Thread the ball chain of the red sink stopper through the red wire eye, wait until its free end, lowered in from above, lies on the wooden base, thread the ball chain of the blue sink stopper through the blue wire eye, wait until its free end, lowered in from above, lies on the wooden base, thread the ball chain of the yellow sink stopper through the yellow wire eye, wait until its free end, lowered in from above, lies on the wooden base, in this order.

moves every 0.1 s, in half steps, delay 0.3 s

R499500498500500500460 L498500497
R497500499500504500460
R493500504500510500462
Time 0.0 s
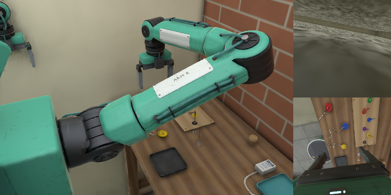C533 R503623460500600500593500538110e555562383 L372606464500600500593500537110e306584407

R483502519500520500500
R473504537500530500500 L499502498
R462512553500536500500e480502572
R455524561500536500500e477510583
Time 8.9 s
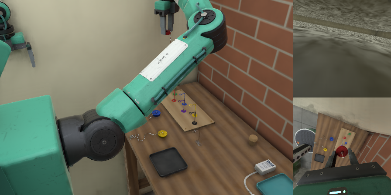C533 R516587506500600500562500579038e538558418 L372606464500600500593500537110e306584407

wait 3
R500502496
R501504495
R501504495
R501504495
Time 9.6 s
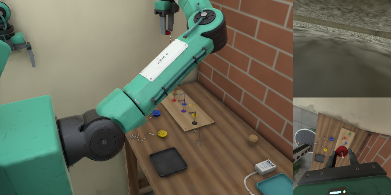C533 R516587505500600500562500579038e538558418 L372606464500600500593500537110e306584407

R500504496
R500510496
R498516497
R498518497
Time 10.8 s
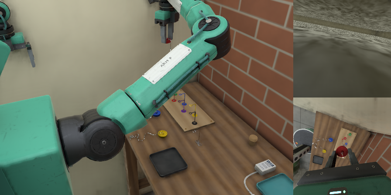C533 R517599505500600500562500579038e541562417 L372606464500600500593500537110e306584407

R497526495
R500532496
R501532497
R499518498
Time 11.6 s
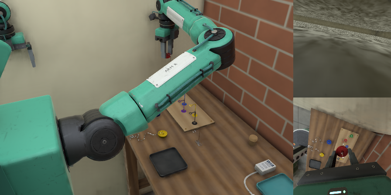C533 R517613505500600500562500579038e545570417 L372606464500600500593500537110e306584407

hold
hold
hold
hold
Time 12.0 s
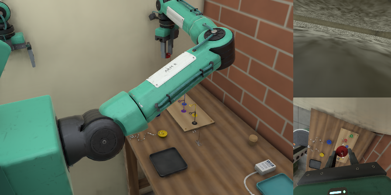C533 R517613505500600500562500579038e545570417 L372606464500600500593500537110e306584407

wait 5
R492500495500498500500
R483502491500496500500
R462510483500492500500
R442522476500490500500
R432546475500488500500
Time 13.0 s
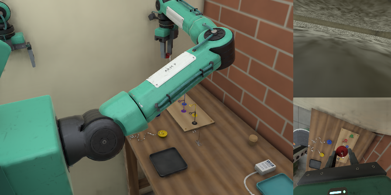C533 R516613505500600500561500579038e545570417 L372606464500600500593500537110e306584407

R432570475500488500500
R449588481501490502500
R471594487501490502500
R489600493498488501500
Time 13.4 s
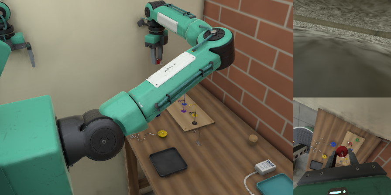C533 R504620501501600500555500584038e545571417 L372606464500600500593500537110e306584407

R497598495500488500500
R499596498501490502500e503532510
R501598497501490502500
R501596497500488500500
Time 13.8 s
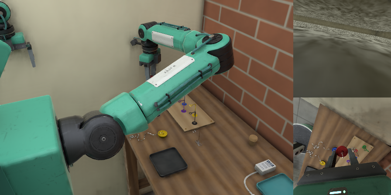C533 R498641499500600499548500588038e546575419 L372606464500600500593500537110e306584407

R498590497502488499500
R498574497502490499500
R500558496501490502500
R501538497501492502500
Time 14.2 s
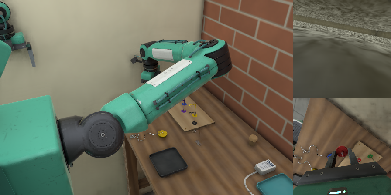C533 R499659499500600499541501591038e545581422 L372606464500600500593500537110e306584407

R501522497
R499512498
R499508498
R499506498
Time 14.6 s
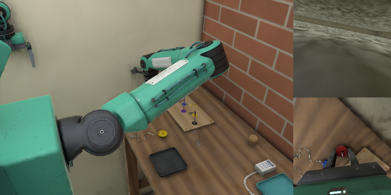C533 R499673499500600500534500594038e544583425 L372606464500600500593500537110e306584407

hold
hold
R499500498500500500500
hold
hold
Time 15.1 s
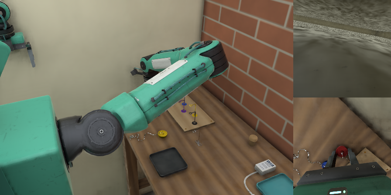C533 R498674499500600500535500594038e543583426 L372606464500600500593500537110e306584407

hold
R499502498500500500526
hold
hold
hold
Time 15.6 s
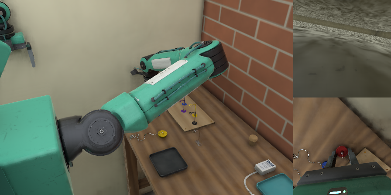C533 R498674499500600500535500594038e543583426 L372606464500600500593500537110e306584407

hold
R501498497
R501496497500498500500
R498486497500492500500
R498472497500484500500
R498458497500476500500
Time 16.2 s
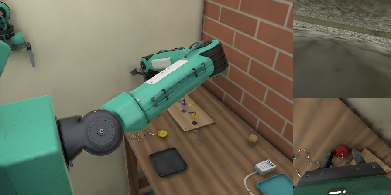C533 R498674499500600500534500594064e543583426 L372606464500600500593500537110e306584407

R500452493500470500500
R501458483500466500500
R504468472500466500500
R510480457500466500500
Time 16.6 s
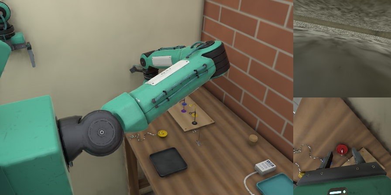C533 R499668499500600500524500597064e545582424 L372606464500600500593500537110e306584407

R512490446500466500500
R512498442500466500500
R510500443500466500500
R508500451499468498500
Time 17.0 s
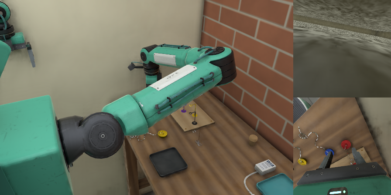C533 R500661494500600500499500600064e550587417 L372606464500600500593500537110e306584407

R507502461499468498500
R505502474499474498500
R503500485500482500500
R500500493500490500500
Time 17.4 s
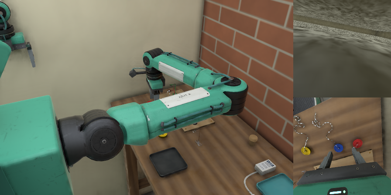C533 R502660483500600501475499597064e557606407 L372606464500600500593500537110e306584407

hold
hold
R501500497
hold
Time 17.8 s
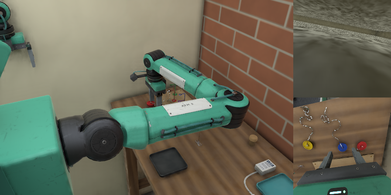C533 R503661479500600500461500592064e558614404 L372606464500600500593500537110e306584407

R501508497
R502520496500500500492
R503542498
R503562498e502496496
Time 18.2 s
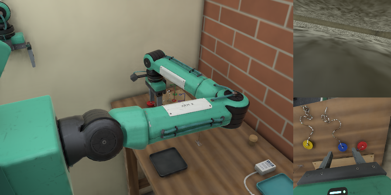C533 R503661479500600500461500592064e558614404 L372606464500600500593500537110e306584407

R502560496
R501540497
R499518498
hold
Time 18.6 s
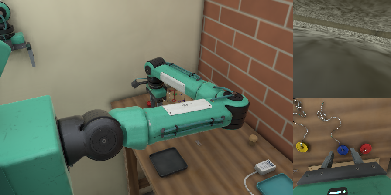C533 R504671479500600500461500592056e558615403 L372606464500600500593500537110e306584407

hold
R500500496500500500476
hold
hold
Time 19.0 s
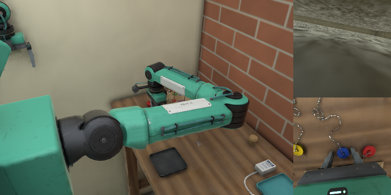C533 R504674479500600500461500592056e558614403 L372606464500600500593500537110e306584407

hold
hold
R499502498500500500493
R499502498500500500504
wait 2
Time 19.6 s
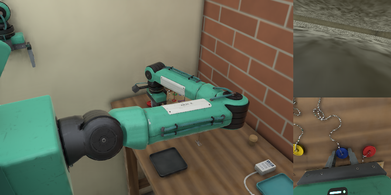C533 R504674479500600500461500592038e558615403 L372606464500600500593500537110e306584407

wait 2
R499492498
R497476495500502500500
R488446488500510500500
R482418481500520500500
R473402474500530500500
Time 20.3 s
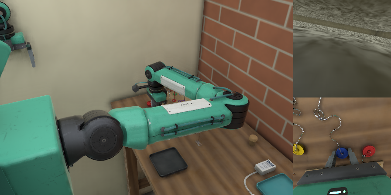C533 R504673479500600500461500592038e558614403 L372606464500600500593500537110e306584407

R469398467500536500500
R465396465499538498500
R464394463499538498500
R463394464500538500500
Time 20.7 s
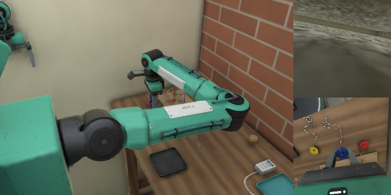C533 R501658476500600500474500596038e558616403 L372606464500600500593500537110e306584407

R463394464500540500500
R465394465498540501500
R470394469498540501500
R481394476500538500500
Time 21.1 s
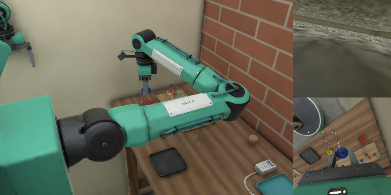C533 R492633468500600501505499600038e557608406 L372606464500600500593500537110e306584407

R494394485500538500500e486426508
R506396494500540500500e485434506
R516400504500540500500e487434498
R528412512500538500500e490434487
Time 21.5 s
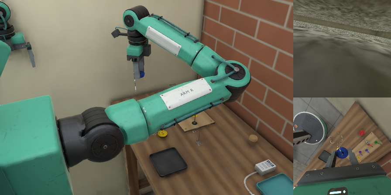C533 R488611462500600501533499594038e556593409 L372606464500600500593500537110e306584407

R540428516500538500500e493434476
R551458523499538498500e499456475
R559482530501540497500e501472478
R569498538502540499500e503474473 L499502498
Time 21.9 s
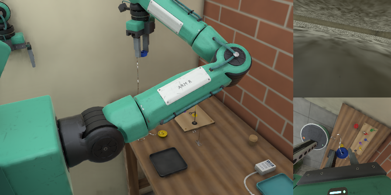C533 R492591464500600500559500581038e553579408 L372606464500600500593500537110e306584407

R577500543502538499500e500462468
R581500543502538499500e492446467
R582500544501538497500e483432468
R578500542501538497500e475428478
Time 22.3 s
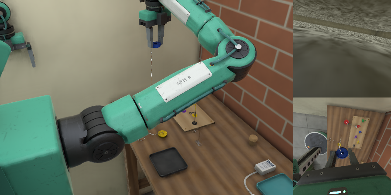C533 R506587472499600500580501561038e554572403 L372606464500600500593500537110e306584407

R570500540502536499500e470432485
R560500534502524499500e472446496
R551500531502512499500e480472509
R540500525
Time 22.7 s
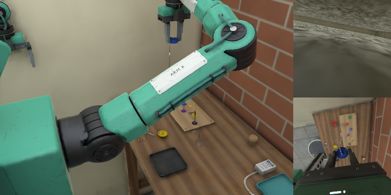C533 R523587481500600499593501536038e551560397 L372606464500600500593500537110e306584407

R532502518
R521502511
R512500505
hold
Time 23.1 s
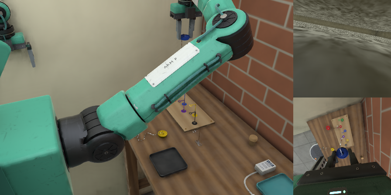C533 R533587488499600500596501528038e547553397 L372606464500600500593500537110e306584407

hold
hold
hold
hold
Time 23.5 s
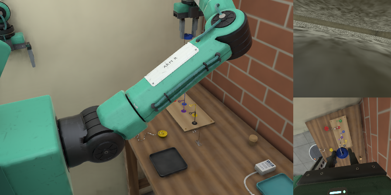C533 R536587489500600500596500528038e546554399 L372606464500600500593500537110e306584407

hold
hold
hold
hold
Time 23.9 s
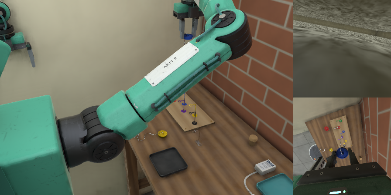C533 R536587489500600500596500528038e546554399 L372606464500600500593500537110e306584407

hold
hold
hold
hold
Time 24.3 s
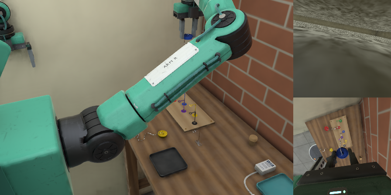C533 R536587489500600500596500528038e546554399 L372606464500600500593500537110e306584407

hold
hold
hold
hold
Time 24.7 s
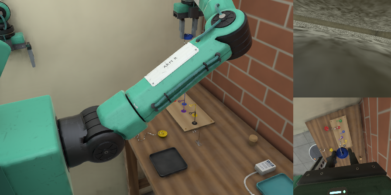C533 R536587489500600500596500528038e546554399 L372606464500600500593500537110e306584407

hold
hold
hold
hold
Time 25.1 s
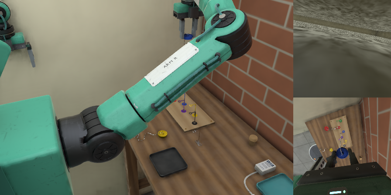C533 R536587489500600500596500528038e546554399 L372606464500600500593500537110e306584407

hold
hold
hold
hold
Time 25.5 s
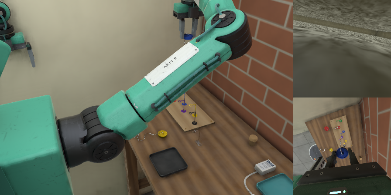C533 R536587489500600500596500528038e546554399 L372606464500600500593500537110e306584407

R498502497
R496504498
R495506499
R493506500
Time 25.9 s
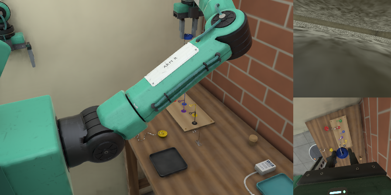C533 R536587489500600500596500528038e546554399 L372606464500600500593500537110e306584407

R493504500
R495506499500502500500
R496510498
R498516497
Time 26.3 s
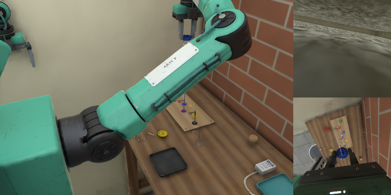C533 R535588489500600500596500528038e547554399 L372606464500600500593500537110e306584407

R498518497
R497518495
R498512497
R500512496
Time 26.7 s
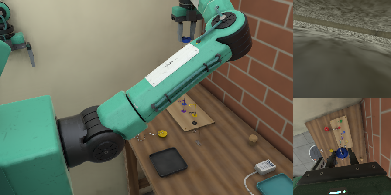C533 R534591490500600500596500527038e547555399 L372606464500600500593500537110e306584407

R500550496
R498586497e521538497
R499572498
R498536497
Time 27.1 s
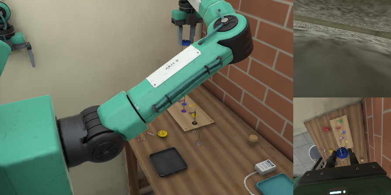C533 R534593490500600500596500527038e548556399 L372606464500600500593500537110e306584407

R497520495
R498526497
R501532497
R501532497
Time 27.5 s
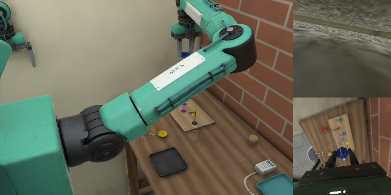C533 R534607489500600500596500527038e551563398 L372606464500600500593500537110e306584407

R498520497
hold
hold
hold
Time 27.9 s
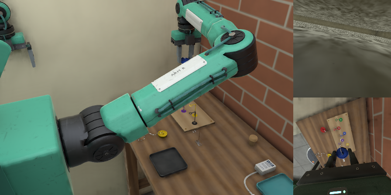C533 R534614490500600500596500527038e553566398 L372606464500600500593500537110e306584407

hold
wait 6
R495500496500504500500
R490500494500510500500
R473504490500518500500
